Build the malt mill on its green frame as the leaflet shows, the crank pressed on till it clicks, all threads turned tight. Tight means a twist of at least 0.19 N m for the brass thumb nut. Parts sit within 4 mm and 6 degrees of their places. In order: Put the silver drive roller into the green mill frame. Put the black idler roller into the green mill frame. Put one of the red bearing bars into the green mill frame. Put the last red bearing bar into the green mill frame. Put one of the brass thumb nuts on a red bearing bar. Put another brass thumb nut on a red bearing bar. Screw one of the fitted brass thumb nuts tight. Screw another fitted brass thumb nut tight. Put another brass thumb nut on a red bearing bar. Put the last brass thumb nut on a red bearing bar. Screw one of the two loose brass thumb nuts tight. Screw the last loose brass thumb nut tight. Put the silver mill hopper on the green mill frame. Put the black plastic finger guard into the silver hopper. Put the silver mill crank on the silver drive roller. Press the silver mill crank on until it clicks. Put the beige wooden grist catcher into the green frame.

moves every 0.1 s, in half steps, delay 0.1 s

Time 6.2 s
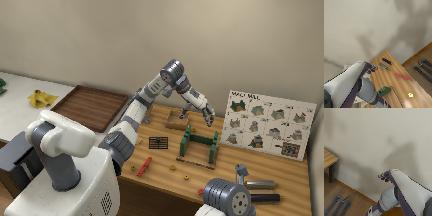C538 R549661314500600500592500461096t515488623i521606624m504606625r487607622l472604602e473640264 L524667440500600500408500540096t515512623i521394624m504394625r487393622l472396602e467679492

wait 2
Li501500500r500511501l500502501
Li502500500m501500500r500542494l502524507
Li502500500m502500500r502563467l506554496
Lr503551448l507561468
Lr502523457l505538455
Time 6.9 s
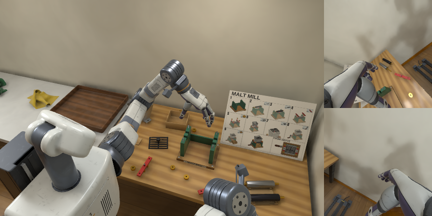C538 R549661314500600500592500461096t515488623i521606624m504606625r487607622l472604602e473640264 L524667440500600500408500540096t515512623i523395624m505394625r488450602l476438605e467679492

Ll501511465
Ll500500486
Lr500500498l501500497
Lr500500498l501500498
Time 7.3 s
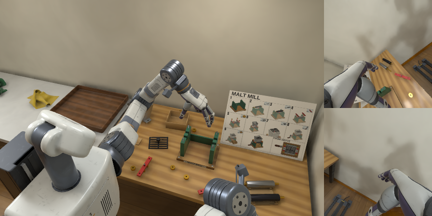C538 R549661314500600500592500461096t515488623i521606624m504606625r487607622l472604602e473640264 L525667440500600500408500540096t515512623i523394624m506394625r490461570l479462563e467679492

Ri501500500r500489501l500498501 Lr500500498
Ri502500500m501500500r500458494l502476507 Lr500500498l500500498
Ri502500500m502500500r502437467l506446496 Lr500500498
Rm502500500r503450447l507439468 Ll500500499
Rr502477457l505462455 Lr500499499l500499499
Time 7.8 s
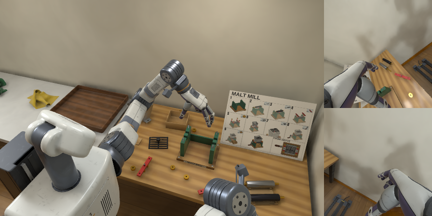C538 R549661314500600500592500461096t515488623i523605624m505606625r488550602l476562605e473640264 L525667440500600500408500540096t515512623i523394624m506394625r490461567l479462561e467679492

Rl501489465 Lr500499499
Rl500500486
Rr500500498l500501494
R500494500r500500498 L500494500
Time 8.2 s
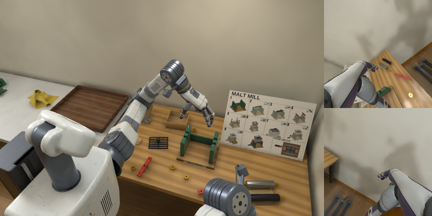C538 R549661314500600500592500461096t515488623i523606624m506606625r490539570l478538563e473640264 L524667440500600500408500540096t515512623i523394624m506394625r490460566l479461560e467679492

R500482500r500500498e500482500 L500482500e500482500
R500466500r500500498e500464500 L500466500e498464501
R500452500e500454500 L500452500e502454499
R499444498r500500498e499450503 L498444501e509450499
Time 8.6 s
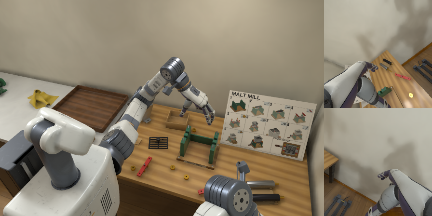C538 R549656314500600500592500461096t515488623i523606624m506606625r490539568l478539560e473634265 L525662440500600500408500540096t515512623i523394624m506394625r490460566l479461560e467673492

R500450500r500501499e499454503 L500450500e506454498
R500460500r500501499e500460500 L500460500e502458499
R501462502e502460499 L500462500e498460501
R500462500e501458497 L500462500e496458501
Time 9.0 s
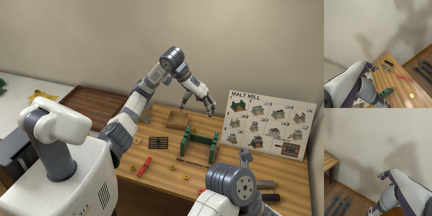C538 R549646314500600500592500461096t515488623i523606624m506606625r490540566l478539560e473625265 L525652440500600500408500540096t515512623i523394624m506394625r490460566l479461560e468664491

R500470500e499464496 L499470498e489462502
L500486500
R500498500
hold
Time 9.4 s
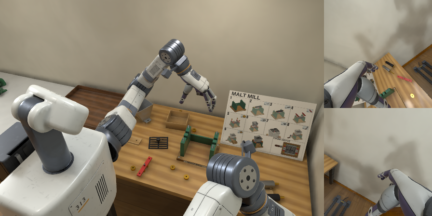C538 R549641313500600500592500461096t515488623i523606624m506606625r490540566l478539560e473621264 L524647440500600500408500540096t515512623i523394624m506394625r490460566l479461560e467659492

hold
hold
hold
B501500503
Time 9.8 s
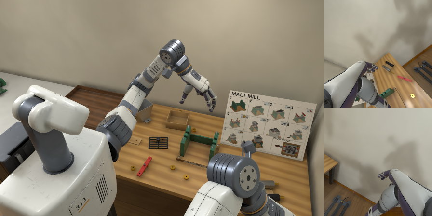C538 R549641314500600500592500461096t515488623i523606624m506606625r490540566l478539560e473620264 L525647440500600500408500540096t515512623i523394624m506394625r490460566l479461560e467659492

B501500509
B503500517
B504500525
B505500532
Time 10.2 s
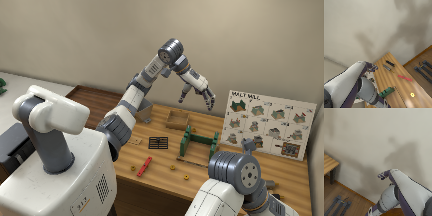C538 R551641318500600500593500464096t515488623i523606624m506606625r490540566l478539560e479620267 L523647443500600500407500537096t515512623i523394624m506394625r490460566l479461560e462659494

B506500538
L500500500 B508500544
B509499551
B510499556
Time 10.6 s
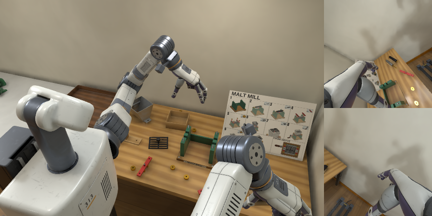C538 R558641333500600500597500475096t515488623i523606624m506606625r490540566l478539560e493620275 L515647454500600500403500526096t515512623i523394624m506394625r490460566l479461560e449659498

B511499561
B513498566
B514497571
B515496575
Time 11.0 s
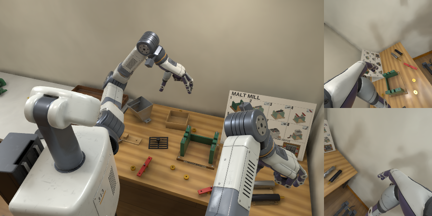C538 R566641358500600500600500493096t515488623i523606624m506606625r490540566l478539560e513620289 L502647470500600500400500508096t515512623i523394624m506394625r490460566l479461560e428659500

B515495579
B516493582
B517492585
B517491587
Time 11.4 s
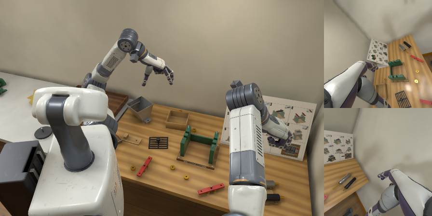C538 R569641389500600500599500516096t515488623i523606624m506606625r490540566l478539560e534620310 L481647483500600500401500485096t515512623i523394624m506394625r490460566l479461560e401659495

B516490588
B516489590
B515488588
B514486587
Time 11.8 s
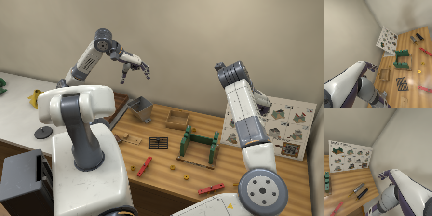C538 R564641422500600500592500540096t515488623i523606624m506606625r490540566l478539560e550620336 L455647491500600500408500460096t515512623i523394624m506394625r490460566l479461560e375659482

B513486588
B512486586
B511486584
B510485582
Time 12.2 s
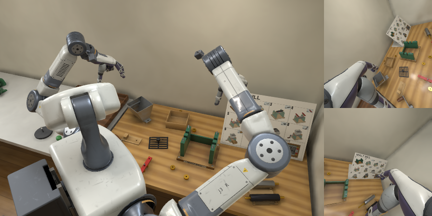C538 R551641449500600500579500561096t515488623i523606624m506606625r490540566l478539560e558620363 L429647489500600500421500439096t515512623i523394624m506394625r490460566l479461560e353659461

B508486578
B506487573
B505487570
B504488565
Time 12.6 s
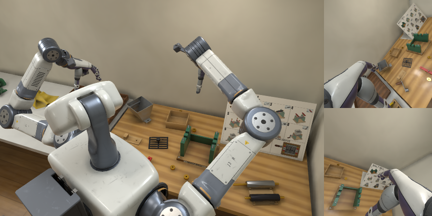C538 R533641469500600500563500577096t515488623i523606624m506606625r490540566l478539560e559620385 L405647481500600500436500423096t515512623i523394624m506394625r490460566l479461560e338659437

B503489560
B502491554
B502492548
B501493541
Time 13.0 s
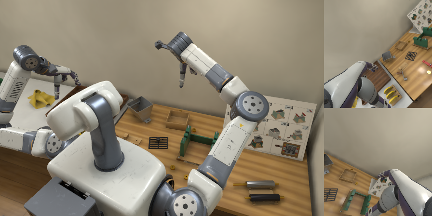C538 R516641480500600500549500587096t515488623i523606624m506606625r490540566l478539560e556620401 L388647470500600500450500413096t515512623i523394624m506394625r490460566l479461560e329659417

B501494535
B501495528
B500497521
B500498515
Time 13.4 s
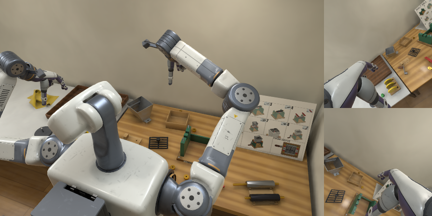C538 R505641485500600500541500591096t515488623i523606624m506606625r490540566l478539560e553620409 L379647463500600500459500409096t515512623i523394624m506394625r490460566l479461560e326659405

hold
hold
hold
hold
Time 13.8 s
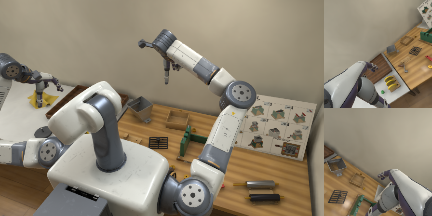C538 R503641486500600500539500592096t515488623i523606624m506606625r490540566l478539560e552620411 L377647461500600500461500408096t515512623i523394624m506394625r490460566l479461560e325659404

hold
hold
E497500
E482500
E456500
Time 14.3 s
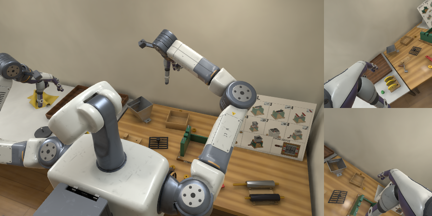C538 R503641486500600500539500592096t515488623i523606624m506606625r490540566l478539560e552620411 L377647461500600500460500408096t515512623i523394624m506394625r490460566l479461560e325659404

E424500
E392500
E365499
E347499
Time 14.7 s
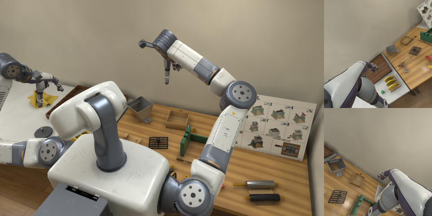C538 R503641486500600500539500592096t515488623i523606624m506606625r490540566l478539560e552620411 L377647461500600500460500408096t515512623i523394624m506394625r490460566l479461560e325659404

E338499
E337499
E347500
E364500
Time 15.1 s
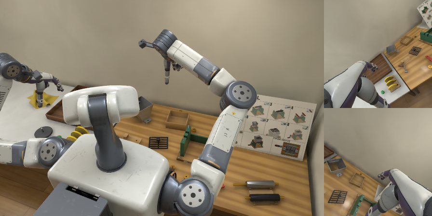C538 R503641486500600500539500592096t515488623i523606624m506606625r490540566l478539560e552620411 L377647461500600500460500408096t515512623i523394624m506394625r490460566l479461560e325659404

E391500
E423500
hold
hold
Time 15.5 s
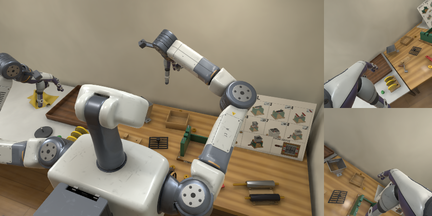C538 R503641486500600500539500592096t515488623i523606624m506606625r490540566l478539560e552620411 L377647461500600500460500408096t515512623i523394624m506394625r490460566l479461560e325659404

hold
hold
hold
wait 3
R497504499500500504500
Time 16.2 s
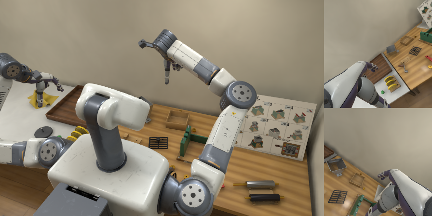C538 R503641486500600500539500592096t515488623i523606624m506606625r490540566l478539560e552620411 L377647461500600500460500408096t515512623i523394624m506394625r490460566l479461560e325659404

R491510500499498510500
R482520501497496520500
R472526499496496530500e515522498
R463532495495496540500e521528497
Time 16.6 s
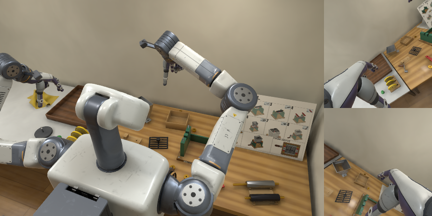C538 R499645486487599498537507593096t515488623i523606624m506606625r490540566l478539560e554624411 L377647461500600500460500408096t515512623i523394624m506394625r490460566l479461560e325659404

R456532490493496550500e528538496
R449530487490498560500e530554497
R447524483486500570500e531556494
R445514480482504579500e534564491
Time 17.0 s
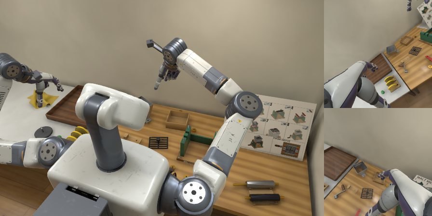C538 R487650483449585491528527592096t515488623i523606624m506606625r490540566l478539560e560634410 L377647461500600500460500408096t515512623i523394624m506394625r490460566l479461560e325659404

R448498476478508588500e539574483
R456482474472512593500e541578475
R470466475467516601500e542582468
R492450482460520609500e542586461
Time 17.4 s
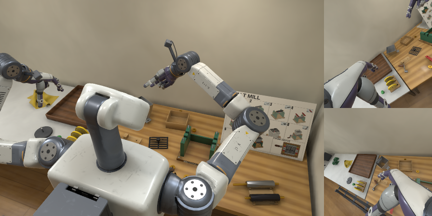C538 R476645478407534485508556582096t515488623i523606624m506606625r490540566l478539560e568649405 L377647461500600500460500408096t515512623i523394624m506394625r490460566l479461560e325659404

R521438488451524614500e540594453
R554436498444526618500e536596446
R587440509439528621500e534592438
R621456520433530622500e531590428
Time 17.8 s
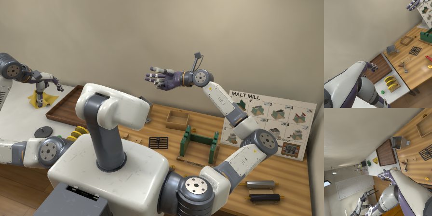C538 R486629478412453507465573558096t515488623i523606624m506606625r490540566l478539560e576667395 L377647461500600500460500408096t515512623i523394624m506394625r490460566l479461560e325659404

R651482529426532623500e527586421
R673514532422532623500e523580414
R687552529420532624500e519574407
R698588519422534623500e516564402
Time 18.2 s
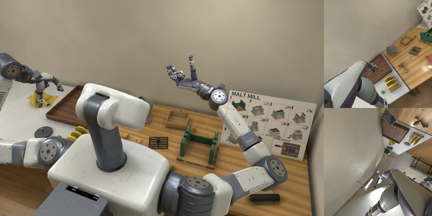C538 R522630486481421559419547536096t515488623i523606624m506606625r490540566l478539560e582683377 L377647461500600500460500408096t515512623i523394624m506394625r490460566l479461560e325659404

R705618503426540619500
R707640481430546612500
R695658456433548606500e508532395
R672672430434550600500e506520396
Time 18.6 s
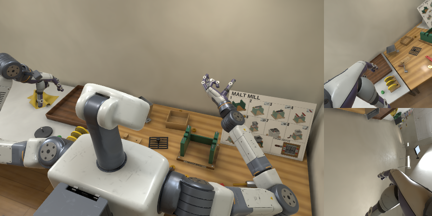C538 R567659484550474583414498551096t515488623i523606624m506606625r490540566l478539560e584691356 L377647461500600500460500408096t515512623i523394624m506394625r490460566l479461560e325659404

R642678405434550596500e504510400
R611666391437548588500e502500409
R593648387443546582500e500496422
R575614397454542574500e499494441
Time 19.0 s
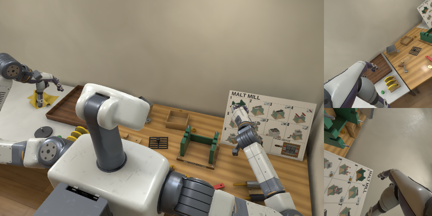C538 R592696463568547557445481581096t515488623i523606624m506606625r490540566l478539560e585692337 L377647461500600500460500408096t515512623i523394624m506394625r490460566l479461560e325659404

R565590407463540569500e499494453
R551570415469536563500e499492462
R535554419473530558500e498492464
R522542424474526553500e499492469
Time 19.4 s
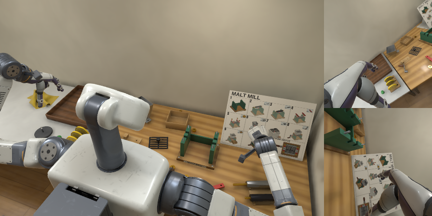C538 R602713443547584526476484596096t515488623i523606624m506606625r490540566l478539560e585690327 L377647461500600500460500408096t515512623i523394624m506394625r490460566l479461560e325659404

R511532430479522548500e498490471
R506524440480520543500e498490476
R500516447483516539500e499490478
R498508455486514533500e501490481
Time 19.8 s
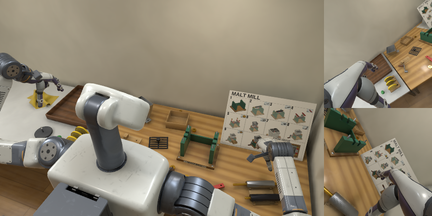C538 R603719429519598508494493600096t515488623i523606624m506606625r490540566l478539560e585688322 L377647461500600500460500408096t515512623i523394624m506394625r490460566l479461560e325659404

R497504461489510526500e500492484
R496502468492508523500
R496500477494506517500
R498498485495504512500
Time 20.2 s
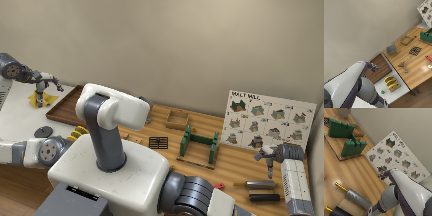C538 R601720422503600501501499600096t515488623i523606624m506606625r490540566l478539560e585687319 L377647461500600500460500408096t515512623i523394624m506394625r490460566l479461560e325659404

R498500492497502506500
hold
hold
R500502500t500501500i500499500m500499500
R500518500t500512501i500485501m500488500
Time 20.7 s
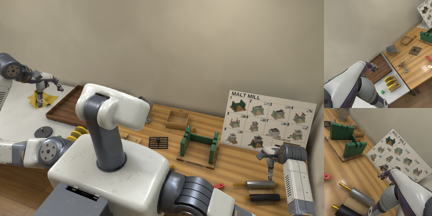C538 R601720421500600500502500600096t515488623i523605624m506606625r490540566l478539560e585686318 L377647461500600500460500408096t515512623i523394624m506394625r490460566l479461560e325659404

R500540500
R500564500t500514501i501487500m500488500
R501576502t500511500i501489500m500488500
R501572502t500512500i500495500m500488500
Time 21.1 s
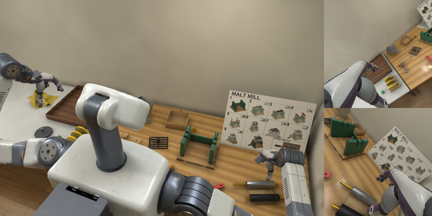C538 R601729421500600500502500600074t515502624i524589625m506593625r490540566l478539560e582691318 L377647461500600500460500408096t515512623i523394624m506394625r490460566l479461560e325659404

R500562500t500505500i500495500m500490500
R500544500t500504500i500496500
R499532498t500504500i500497500l501500499
R500516500t501522497i499489499m500491498r500500498l501500498
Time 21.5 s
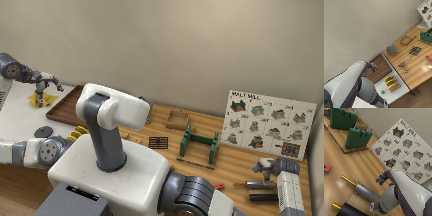C538 R601741421500600500502500600056t515510624i524582625m506581625r490540566l478539560e580695319 L377647461500600500460500408096t515512623i523394624m506394625r490460566l479461560e325659404

Rt500506500i500496500m500496499r500500499l500500499
Rt500497500i500501500m500501500
Rm500505501r500500501l500500501
hold
